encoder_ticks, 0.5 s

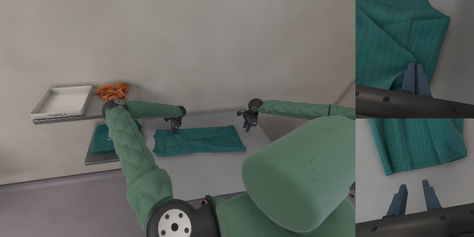R joints 94 58 -109 110 -93 75 -39, 727 -331 137, 0 0 -100, 100 0 0, 30. L joints 94 28 -123 87 85 -75 -29, 847 194 29, 0 31 -95, 100 1 0, 3. Torso joints 740. Base. Camera -29 252 966, 73 -9 -67, -11 -99 2
3123,2710,812,3295,986,2901,1610,30,3119,2367,652,3034,3018,1200,1714,3,740,0,0,2048

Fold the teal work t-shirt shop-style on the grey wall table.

3123,2710,812,3296,986,2901,1610,30,3158,2393,658,3110,3024,1173,1749,2,740,0,0,2048
